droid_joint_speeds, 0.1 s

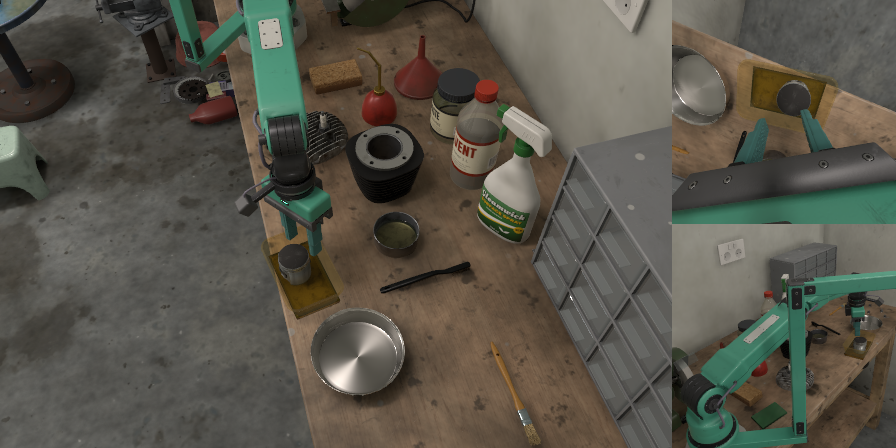R joints 50 67 29 76 51, 446 -534 985, 9 -11 -99, -98 19 -11, 47. Camera 834 -989 1841, -34 48 -81, 86 51 -5

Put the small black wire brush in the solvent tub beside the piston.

[-0.28, -0.14, 0.32, -0.55, 0.93, 0.62]
